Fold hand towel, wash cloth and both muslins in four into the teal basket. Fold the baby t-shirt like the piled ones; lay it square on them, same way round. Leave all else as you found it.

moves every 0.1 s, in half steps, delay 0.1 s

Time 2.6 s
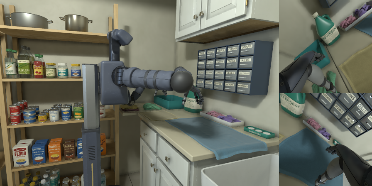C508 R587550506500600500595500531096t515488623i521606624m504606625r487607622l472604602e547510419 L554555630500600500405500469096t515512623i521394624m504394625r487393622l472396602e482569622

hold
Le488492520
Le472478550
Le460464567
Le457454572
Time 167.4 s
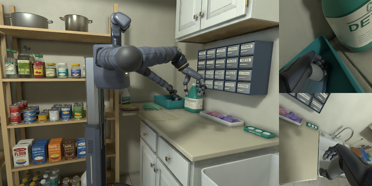C508 R571527451500600500599500488040t515519624i521574625m504575625r487575622l472577609e493489394 L608590671501600500405501470000t517456621i521441625m503443624r487446622l472445609e519500650

L484448518i498518493m501508497
L482440516500498500500
L480438517t502477489m501508497l500501500
L480436517r500501500
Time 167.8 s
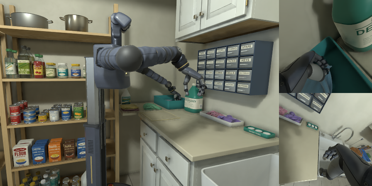C508 R571527451500600500599500488040t515519624i521574625m504575625r487575622l472577609e493489394 L605580675500600500405500469000t517457621i521442625m503444625r487448622l472445609e513494654

L481436512i499519493
L481432506t502476488m501509496l501501500
L480430500500500498500r500501500
L479430497501500494500i498519492l500501500
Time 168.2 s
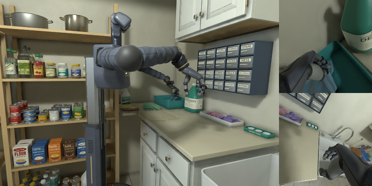C508 R571527451500600500599500488040t515519624i521574625m504575625r487575622l472577609e493489394 L601566678500600500405500469000t517457622i522442626m504444625r487449622l472446609e504488658

L479430493503500490500m501510496l500501500
L477430493504500487500
L477432493504500485500
L477436493504500485500i499520492r500501500
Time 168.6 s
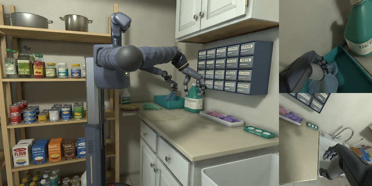C508 R571527451500600500599500488040t515519624i521574625m504575625r487575622l472577609e493489394 L596551677508600503405508469000t517457622i521442626m504444626r487449622l473448609e493482661

L477438491504500487500e446484505
L475440491503500490500t502475488e448488502
L477442493503500490500l500501500e456492501
L477448493503500490500i494519492e458488499
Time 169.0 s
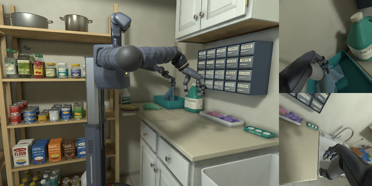C508 R571527451500600500599500488040t515519624i521574625m504575625r487575622l472577609e493489394 L592537675517598506407518469000t519457622i526442626m505445626r487450622l473448609e482478662

L479454493503500490500t500475487m500510495r500501500
L485468496
L496484499i496521491
L500498498500502498500t502475487
